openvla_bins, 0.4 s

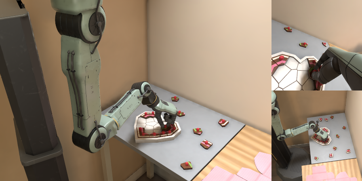R 147 167 1397, 4 86 51, 97 -14 17, 1, tips 19 42 148, 22 69 150, 8 54 76, -13 52 67. Camera 1719, -4 -85 -52

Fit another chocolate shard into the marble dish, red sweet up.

131 130 128 129 126 126 4 127 119 130 127 138 131 128 128 128 128 128 128
